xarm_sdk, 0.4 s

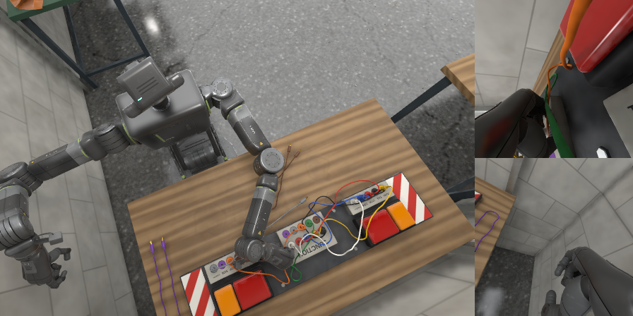R 422 -470 1042, 0 0 -100, 92 -38 0, 15, tips 17 26 107, 17 68 108, 6 43 74, -10 40 66, -22 39 59. L 685 202 868, -16 55 -82, -96 -29 0, 0, tips 17 -41 107, 19 -51 108, 7 -45 63, -10 -43 56, -22 -41 51. Base. Camera 553 95 1781, -30 9 -95, 41 91 -4
right.set_servo_cartesian([422.3, -469.8, 1041.7, -179.8, 0.0, 67.4])
right.set_gripper_position(130)
right.move_thumb(17.2, 25.9, 106.5)
right.move_index(17.1, 68.0, 107.8)
right.move_middle(6.3, 43.1, 74.3)
right.move_ring(-9.8, 40.1, 66.0)
right.move_little(-21.6, 38.9, 59.4)
left.set_servo_cartesian([684.6, 202.3, 868.0, -179.7, 35.1, -73.1])
left.set_gripper_position(0)
left.move_thumb(17.0, -41.3, 106.8)
left.move_index(19.2, -50.9, 107.8)
left.move_middle(7.0, -44.8, 63.2)
left.move_ring(-10.4, -43.1, 56.1)
left.move_little(-21.9, -41.4, 51.0)
base.move(0.0, 0.0, 0.0)

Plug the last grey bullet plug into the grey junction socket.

right.set_servo_cartesian([422.5, -469.6, 1041.7, -179.9, 0.1, 67.4])
right.set_gripper_position(131)
right.move_thumb(17.3, 25.3, 106.7)
right.move_index(17.0, 68.0, 107.8)
right.move_middle(6.3, 43.1, 74.2)
right.move_ring(-9.9, 40.1, 65.7)
right.move_little(-21.2, 38.8, 58.5)
left.set_servo_cartesian([696.3, 204.4, 869.9, -179.8, 35.1, -73.0])
left.move_thumb(18.8, -51.2, 101.2)
left.move_index(21.5, -41.1, 101.2)
left.move_middle(6.9, -44.9, 63.2)
left.move_ring(-10.6, -43.5, 56.0)
left.move_little(-21.5, -41.4, 51.0)
base.move(-0.1, 0.0, 0.0)
